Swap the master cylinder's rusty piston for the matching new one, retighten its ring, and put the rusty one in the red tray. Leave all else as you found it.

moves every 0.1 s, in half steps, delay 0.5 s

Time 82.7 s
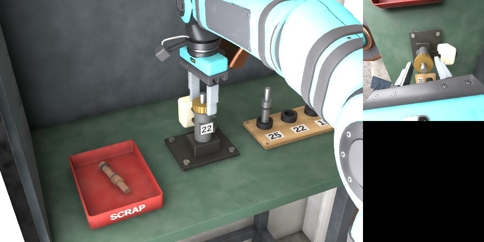C534 R507629446500600500440500580055

R501496498500354500500
R501498498500354500500
R501498498500354500500
R501498498499354502500
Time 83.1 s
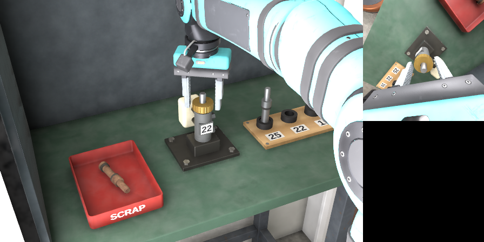C534 R507629446500600500401500511055

R501498498499354502500
R501498498500354500500
R501498498500354500500
R501496498500354500500
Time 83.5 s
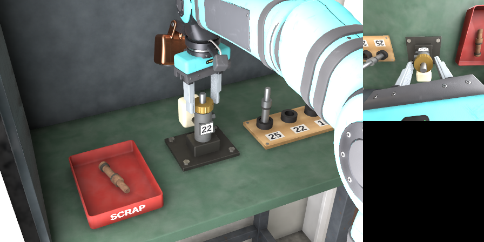C534 R507629446500600500423500436055

R501498498500354500500
R501498498500354500500
R501498498500354500500
R501496498500352500500
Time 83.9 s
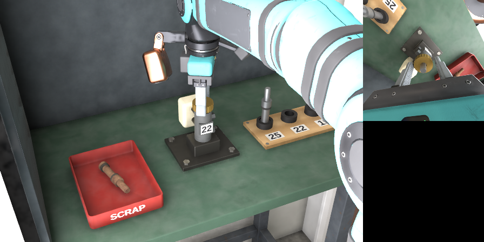C534 R507629446500600500504500400055

R501496498500352500500
R501498498500374500460
R501498498501418498460
R501498498501460498460
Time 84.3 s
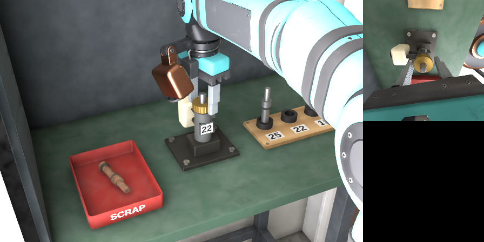C534 R507629446500600500569500427055

R501498498501486498490
R501498498498516499490
R501498498498562499490
R501498498498606499500
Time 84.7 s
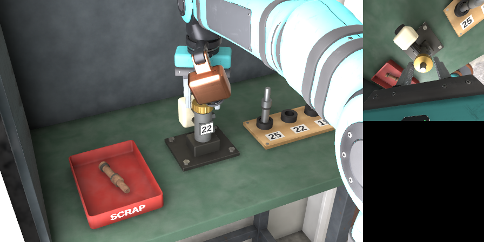C534 R507629446499600500600501496045

R501498498501634498500
R501498498501642498500
R501498498501644498500
R501498498498646499500
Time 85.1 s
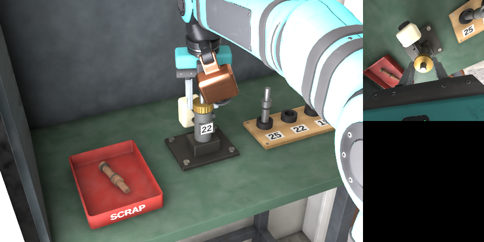C534 R507629446499600500600501502044

R501498498498646499500
R501498498500646500500
R502498496500646500500
R502498496499646502500
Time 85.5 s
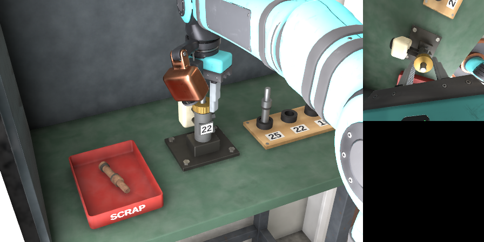C534 R507629446500600500577500436044

R502498496499646502500
R502498496499646502500
R502498496500648500500
R502498496500648500500
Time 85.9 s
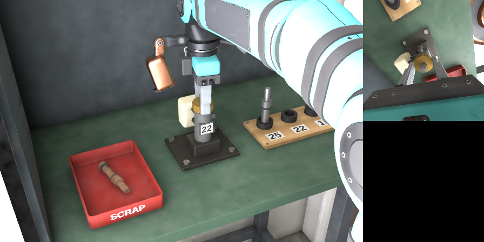C534 R506629446500600500507500400044

R502498496499646502500
R502498496499646502500
R502498496499646502500
R502498496499646502500
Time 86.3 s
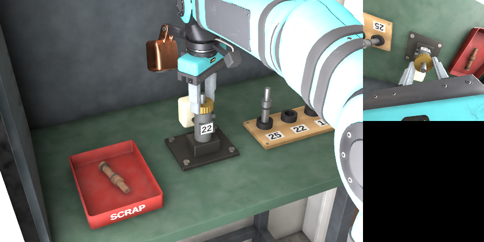C534 R507629446500600501425500434044

R502498496499646502500
R502498496499646502500
R502498496500646500500
R502498496500646500500
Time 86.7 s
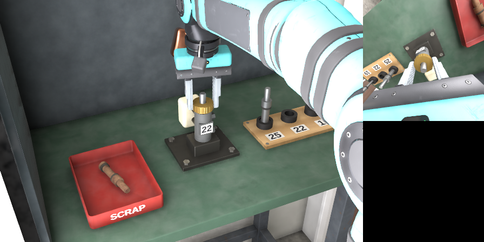C534 R507629446500600500400500499044

R500498496500648500500
R499498497500648500500
R501498498500646500500
R501498498500646500500
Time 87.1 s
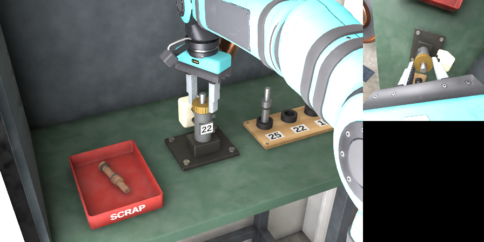C534 R507629446500600500430500572044

R501498498500646500500
R501498498500644500500
R501498498500610500500
R501498498500566500500
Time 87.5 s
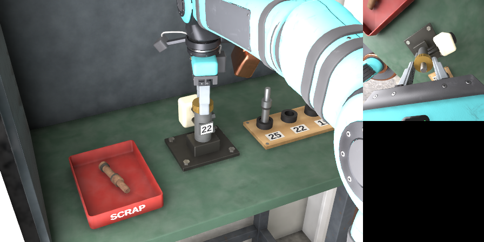C534 R507630446500600500505500600044

hold
hold
hold
hold
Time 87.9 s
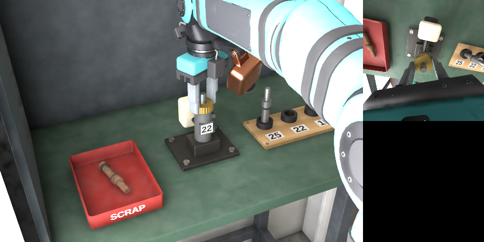C534 R507630446500600500575500566044

R501498498500456500511
R501498498500410500500
R501498498500372500500
R501498498500360500500
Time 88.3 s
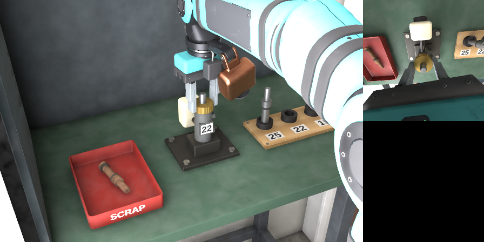C534 R507630446500600500586500550044

R501498498500356500500
R501498498502356501500
R501498498502356501500
R501498498502356501500
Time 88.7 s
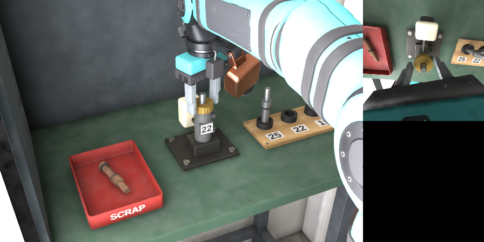C534 R507630446500600500570501572055

R501496498502356501500
R501496498502354501500
R501496498502354501500
R502498496500354500500
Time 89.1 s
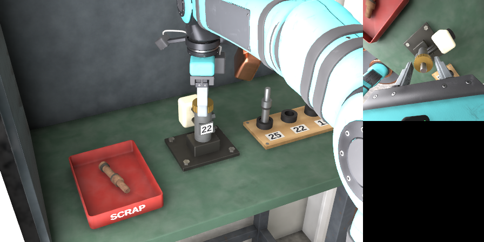C534 R507630446500600499488501599055

R501498498500356500500
R501498498500356500500
R501498498502356501500
R501498498502356501500
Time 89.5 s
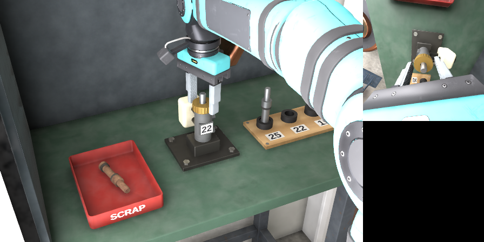C534 R507630446500600500420500560055

R501498498502356501500
R501498498500376500460
R501498498500418500460
R501498498500458500460
